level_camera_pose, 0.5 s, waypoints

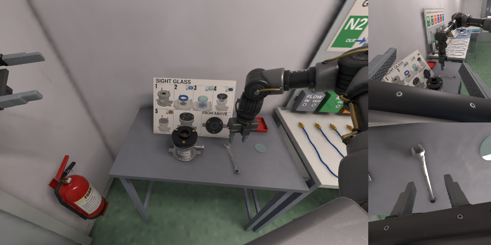R 243 538 459, 0 100 0, 100 0 7, 50. L -340 160 331, 94 -4 34, 33 34 -88, 110. Base. Camera 636, 0 68 73, 100 0 0
R561634365500600500600500507050 L415540333594496534533534412110 B500500500

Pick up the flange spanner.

R558650357500600500600500507030
